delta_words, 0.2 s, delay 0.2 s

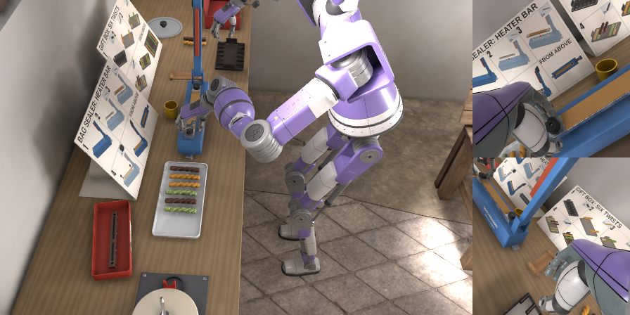R -10 1108 1696, 0 100 0, -92 0 -38, 34, tips 16 22 124, 24 71 125, 6 71 125, -10 40 66. L -112 1168 1210, -1 100 -1, 100 1 -3, 34, tips 14 -24 124, 24 -74 126, 6 -72 126, -10 -40 66. Base. Camera 2032, 3 74 68, 100 -4 0

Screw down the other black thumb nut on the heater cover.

R down 1 away 2 tipaway 0 open 1t500499500i500499500m500500500r500500500 L left 30 down 1 near 23 cw 1 close 4t500500499i500504499m501504499r500500500 B500499499
